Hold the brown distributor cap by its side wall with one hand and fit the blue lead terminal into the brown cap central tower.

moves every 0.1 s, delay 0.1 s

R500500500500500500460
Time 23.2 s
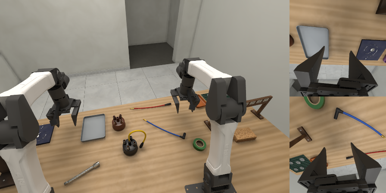C541 R555638379500600497401500486075 L408639358500600499401500486075

R495501500501498501460 L504501502500498499500
R488502501504494502461 L511502505501494497500
R480504502507490504500 L519503508501489494500
R472505503510486506500 L526505509500485492500
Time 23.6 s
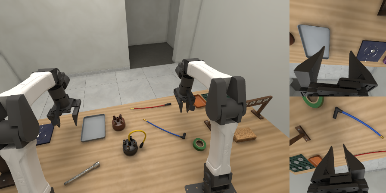C541 R552639379498600500402498480032 L411640359504600499402503480075

R467507503511484507500 L531506510499482491500
R465508503512483507500 L532505511499481490500
R465508503512483507500 L533503512499480490500
R464508504512483507500 L533502512499480489500
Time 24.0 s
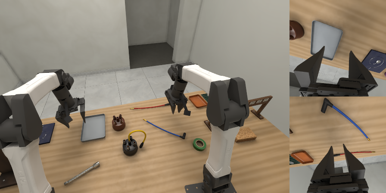C541 R542641380490599511407495463032 L420641362513599500408512462075

R464508504512482507500 L533502512497480489500
R464508504512482507500 L533503511496480489500
R463509503512482507500 L533503510494480489500
R462511504512483507500 L532502511494481489500
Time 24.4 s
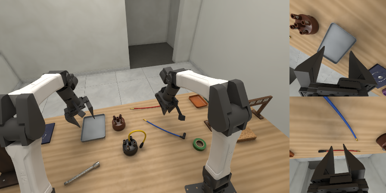C541 R530645382479595522417494444032 L431642366526597502422522441075

R462514503512483507500 L531502511493481489500
R463517503511484507500 L529502510492481489500
R467517502509485506500 L529502510491481489500
R471514502508487505500 L529502509490482489500
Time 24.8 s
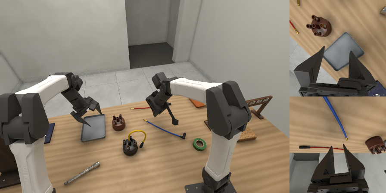C541 R517650383466590529430496429032 L441642369538593502441525423075

R476512502507490504500 L528502509489483490500
R481511501505492503500 L527502509488483490500
R488510499503494502500 L526503509488483490500
L526502510488483490500
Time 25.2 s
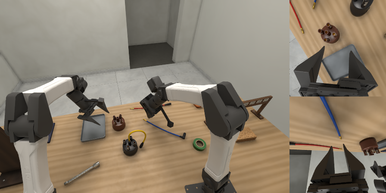C541 R509653384458585532439500421032 L451642372548587499461520410075

L524502509487484490500
L522502508487485491500
L519503506487487492500
L517503505489489493500
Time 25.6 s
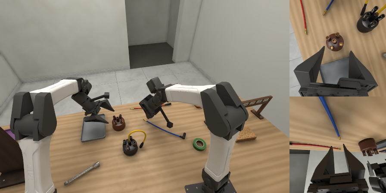C541 R508653384457585532440500420032 L458642375558581497481510402075

L514503504491491494500
L511503503493493496500
L508503502495495497500
hold
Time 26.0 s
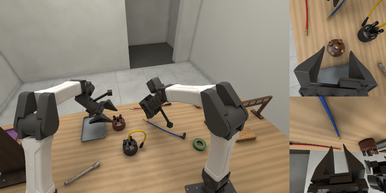C541 R508653384457585532440500420032 L463642377563577496492502400075

hold
hold
hold
R496509499499498500500 L498508501499500499500
R494515499498497500500 L495515502499499498500
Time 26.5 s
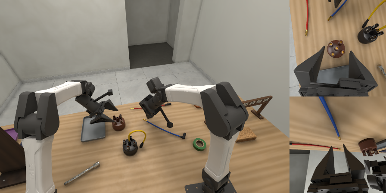C541 R508653384457585532440500420032 L463642377564577496493500400075

R492522500498496500500 L494523501499499498500
R492525500497496499500 L493527500499498497500
R494525501 L499528500499499498500
R496522500 L506525499499500498500
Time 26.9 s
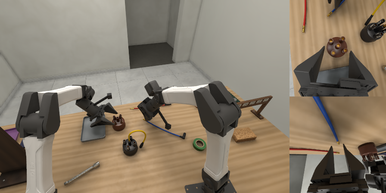C541 R506660384456585528443498418032 L462649377566575496494500400075

R498517500 L511517499
R498513500500499501500 L514509499
R499510499 L515504498
L512503498
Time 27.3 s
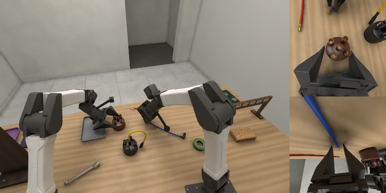C541 R506665385456586528443498418032 L465654378567575496494500400075

hold
L504502499
L502501499
hold
L502501499500500500500
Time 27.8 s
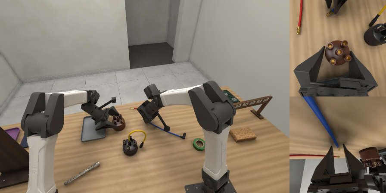C541 R505665385456586528444498417032 L467655377567574496494500400075

hold
hold
hold
R499506498499499500469 L501500499500500500460
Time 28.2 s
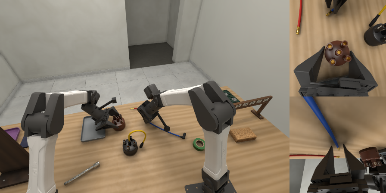C541 R505665385456586528444498417032 L467655377567575496494500400075

L501500499500500500460
R499505498 L501500499500500500490
L501500499500500500490
L501500499500500500490
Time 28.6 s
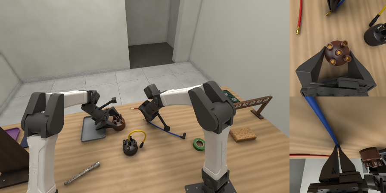C541 R505665385457586528444499417006 L467655377567574496494500400070

R499503498
R499489498499499501500
R497474498499500501500
R495464498496505503500
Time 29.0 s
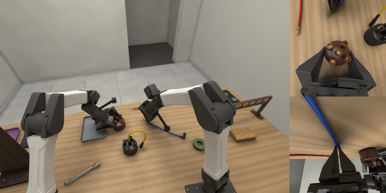C541 R505664385456586527444498417006 L467655377567574496494500400070

R494462498492510507500
R489469495488513509500
R488477492486514510500
R487479492485515510500
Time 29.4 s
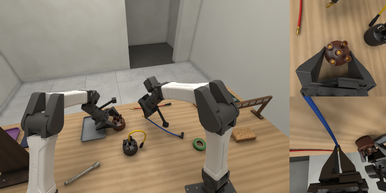C541 R503653383454586523436485425006 L467655377567574496494500400070

R486480492484515510500
R486481492484515509500
R486482492483514509500
R487483492482514508500
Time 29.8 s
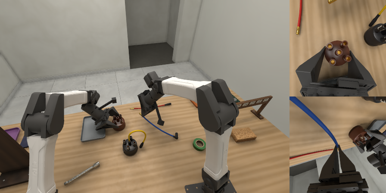C541 R499647380447584516427465442006 L467655377567574496494500400070

R487483492482514507500
R488483492482514507500
R488483493482514507500
R488484494481514506500
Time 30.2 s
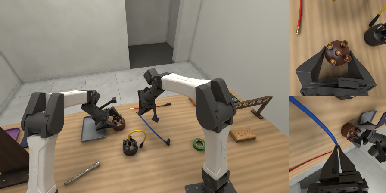C541 R495641377442581508422449463006 L467655377567574496494500400070

R488485495481514505500
R488486495480514505500
R489487496480513505500
R489488497480513504500
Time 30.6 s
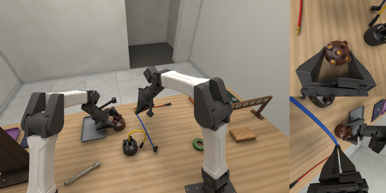C541 R490636375437578499422438492006 L467655377567574496494500400070

R489489498480513503500
R489490498480513503500
R490491499480513503500
R490492500479513502500
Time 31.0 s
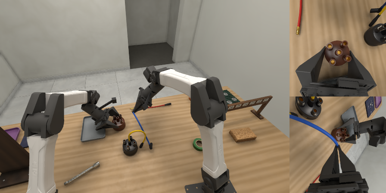C541 R487633375435575492425436515006 L467655377567574496494500400070

R490493501479512502500
R490494502479512502500
R491496502479512501500
R491497503479512501500
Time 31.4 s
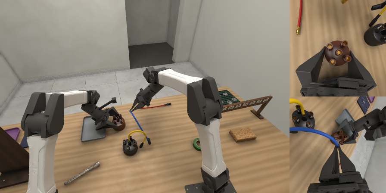C541 R484631375431571484430441541006 L467655377567574496494500400070

R491498504478511500500
R491499506478511500500
R492500507478511500500
R492501507478511499500
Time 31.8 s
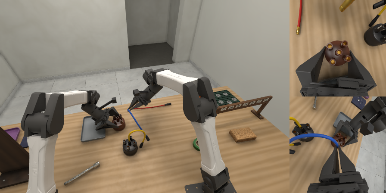C541 R481630376429566476436455562006 L467655377567574496494500400070

R492502507478511499500
R492503508479511499500
R493504508478511499500
R494505508479510498500
